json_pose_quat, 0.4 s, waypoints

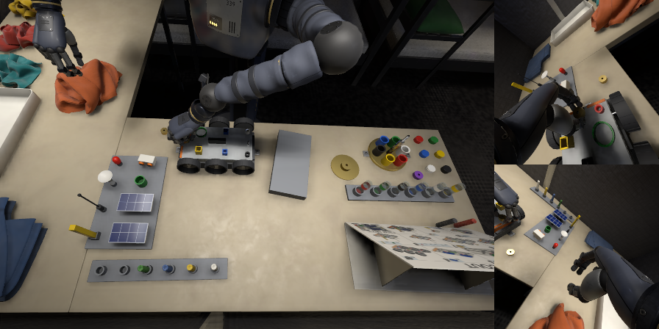R 482 -291 243, 0 0 -100, 91 42 0, 25, tips 15 27 124, 24 67 125, 6 67 125, -10 40 66, -21 39 59. L 475 32 79, -1 0 -100, -56 83 0, 19, tips 15 -30 124, 24 -64 125, 6 -64 125, -10 -43 56, -22 -42 51. Base. Camera 806 360 744, -44 -14 -89, -41 91 6
{"right": {"position": [0.482, -0.291, 0.243], "rotation": [0.003, -0.538, -0.843, -0.001], "gripper": 0.025, "thumb": [0.015, 0.027, 0.124], "index": [0.024, 0.067, 0.125], "middle": [0.006, 0.067, 0.125], "ring": [-0.010, 0.040, 0.066], "little": [-0.021, 0.039, 0.059]}, "left": {"position": [0.475, 0.032, 0.079], "rotation": [0.002, 0.294, -0.956, -0.001], "gripper": 0.019, "thumb": [0.015, -0.030, 0.124], "index": [0.024, -0.064, 0.125], "middle": [0.006, -0.064, 0.125], "ring": [-0.010, -0.043, 0.056], "little": [-0.022, -0.042, 0.051]}, "base": [0.000, 0.000, 0.000]}

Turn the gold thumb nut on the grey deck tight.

{"right": {"position": [0.481, -0.291, 0.243], "rotation": [0.003, -0.536, -0.844, 0.000], "index": [0.024, 0.066, 0.125]}, "left": {"position": [0.475, 0.031, 0.079], "rotation": [0.002, 0.301, -0.954, -0.002], "gripper": 0.025, "thumb": [0.015, -0.027, 0.124], "index": [0.023, -0.068, 0.125], "middle": [0.006, -0.068, 0.125]}}
